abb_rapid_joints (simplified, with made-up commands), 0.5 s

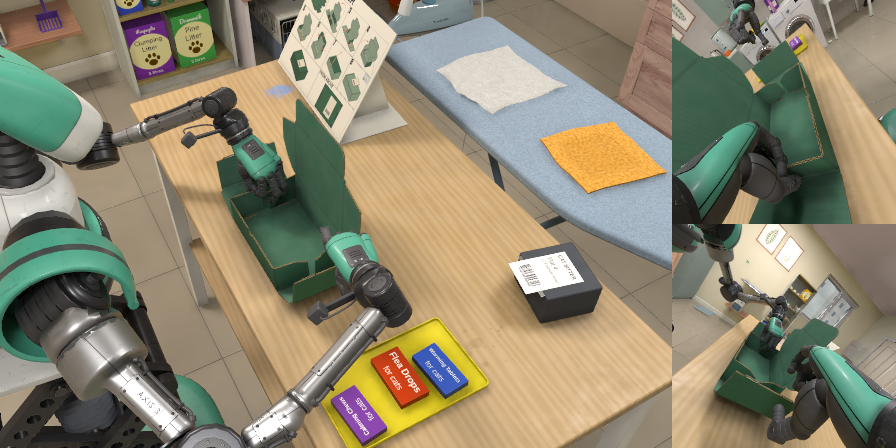R joints 42 64 -30 98 131 -70 -70, 466 -201 136, 6 50 -87, 9 86 50, 31, tips 16 15 107, 16 79 107, 6 44 75, -10 40 67, -21 39 60. L joints 34 38 -24 113 70 -83 -32, 455 118 47, 4 -2 -100, -30 95 -3, 7, tips 20 -23 125, 19 -30 95, 4 -61 125, -14 -67 123, -15 -46 100. Torso joints 234. Base. Camera 131 -896 1026, 31 63 -71, 88 -47 -3
T_ROB_R: MoveAbsJ [41.8,63.8,-29.9,98.3,130.6,-70.0,-70.0], v10, fine, tool0;
T_ROB_R: g_MoveTo 30.9;
T_ROB_R: Set_thumb [16.2,15.3,107.4];
T_ROB_R: Set_index [15.8,78.7,107.2];
T_ROB_R: Set_middle [6.1,43.6,74.6];
T_ROB_R: Set_ring [-9.9,40.1,66.7];
T_ROB_R: Set_little [-21.3,39.2,60.1];
T_ROB_L: MoveAbsJ [34.0,38.1,-24.4,113.4,70.0,-82.6,-32.1], v10, fine, tool0;
T_ROB_L: g_MoveTo 7.3;
T_ROB_L: Set_thumb [19.7,-23.4,125.1];
T_ROB_L: Set_index [19.3,-30.4,94.8];
T_ROB_L: Set_middle [3.8,-61.0,125.0];
T_ROB_L: Set_ring [-14.4,-67.5,123.3];
T_ROB_L: Set_little [-14.8,-46.0,99.5];
Set_torso [234.0];
Set_base [0.0,0.0,0.0];

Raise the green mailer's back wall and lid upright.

T_ROB_R: MoveAbsJ [40.3,64.2,-27.9,95.0,133.6,-72.5,-73.2], v40, fine, tool0;
T_ROB_R: g_MoveTo 31.1;
T_ROB_R: Set_thumb [16.6,14.6,107.3];
T_ROB_R: Set_index [15.7,79.1,107.1];
T_ROB_R: Set_middle [5.6,43.6,74.0];
T_ROB_R: Set_ring [-9.9,39.9,66.2];
T_ROB_R: Set_little [-20.5,39.7,60.1];
T_ROB_L: MoveAbsJ [34.0,37.6,-25.2,111.1,70.2,-82.9,-32.8], v20, fine, tool0;
T_ROB_L: g_MoveTo 6.1;
T_ROB_L: Set_thumb [20.3,-25.3,124.9];
T_ROB_L: Set_index [19.0,-35.4,100.7];
T_ROB_L: Set_middle [4.7,-56.6,124.3];
T_ROB_L: Set_ring [-11.8,-57.8,120.1];
T_ROB_L: Set_little [-25.3,-51.9,105.4];
Set_base [0.0,0.1,0.0];
